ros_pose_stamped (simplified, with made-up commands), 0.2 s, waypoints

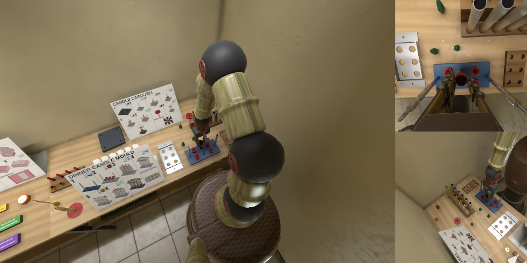R 440 -53 927, 0 0 -100, 0 -100 0, 30. Base. Camera 35 163 1853, 45 -22 -87, -43 -90 0
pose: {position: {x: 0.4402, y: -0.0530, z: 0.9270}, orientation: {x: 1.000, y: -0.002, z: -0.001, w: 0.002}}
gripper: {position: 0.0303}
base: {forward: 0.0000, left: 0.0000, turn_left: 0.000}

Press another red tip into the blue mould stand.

pose: {position: {x: 0.4412, y: -0.0532, z: 0.8819}, orientation: {x: 1.000, y: -0.002, z: 0.002, w: 0.001}}
gripper: {position: 0.0157}
